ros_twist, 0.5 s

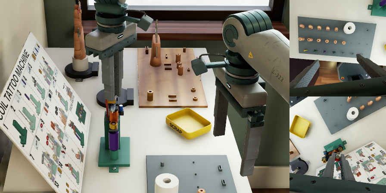R 725 -58 195, 0 0 -100, 76 65 0, 17. L 528 197 178, 0 0 -100, 0 -100 0, 128. Base. Camera 914 925 767, -23 -83 -50, -97 25 1

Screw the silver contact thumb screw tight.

right_twist: {linear: {x: 0.000, y: 0.000, z: 0.000}, angular: {x: -0.01, y: 0.01, z: -1.01}}
right_gripper: {position: 0.011}
left_twist: {linear: {x: 0.000, y: 0.000, z: 0.000}, angular: {x: 0.00, y: 0.00, z: 0.00}}
left_gripper: {position: 0.128}
cmd_vel: {linear: {x: 0.000, y: 0.000}, angular: {z: 0.000}}
